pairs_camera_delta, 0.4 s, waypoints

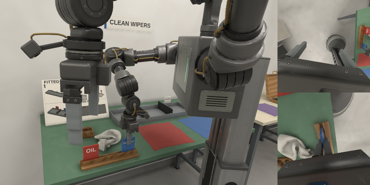R -51 240 939, -7 96 28, 46 28 -84, 6. L -102 56 368, -6 96 28, 1 -28 96, 110. Base. Camera 583, 6 -96 -28

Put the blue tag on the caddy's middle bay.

R: position x=+1 y=-50 z=-6 grip=-5 | L: position x=+0 y=+0 z=+0 | base forward=+0 left=+0 turn_left=+0.0
